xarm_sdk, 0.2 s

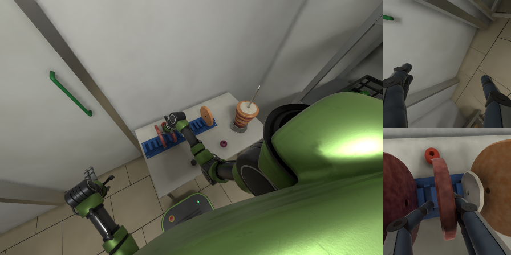R 615 -150 129, 34 -17 -93, -5 -99 16, 29, tips 0 -34 146, 12 12 156, -12 14 156. L 478 335 182, 74 22 -64, -61 -18 -77, 126, tips 0 75 145, 12 -74 147, -12 -74 147. Base. Head -29 56. Camera 96 -34 922, 49 -27 -83, -48 -88 0
right.set_servo_cartesian([614.9, -150.3, 129.0, 170.2, -20.0, 0.4])
right.set_gripper_position(199)
right.move_thumb(0.0, -33.7, 145.6)
right.move_index(11.5, 12.0, 155.8)
right.move_middle(-11.5, 13.7, 156.4)
left.set_servo_cartesian([477.6, 335.3, 182.2, -129.5, 0.1, -73.8])
left.set_gripper_position(850)
left.move_thumb(0.0, 75.2, 145.4)
left.move_index(11.5, -74.1, 146.5)
left.move_middle(-11.5, -74.1, 146.5)
base.move(0.0, 0.0, 0.0)
head.move(-28.6, 55.6)

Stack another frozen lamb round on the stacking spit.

right.set_servo_cartesian([616.7, -149.7, 125.3, 170.2, -19.9, 0.4])
right.set_gripper_position(197)
right.move_thumb(0.0, -33.6, 145.9)
right.move_index(11.5, 11.6, 155.7)
right.move_middle(-11.5, 14.0, 156.9)
left.set_servo_cartesian([477.8, 335.5, 182.0, -129.4, 0.1, -73.8])
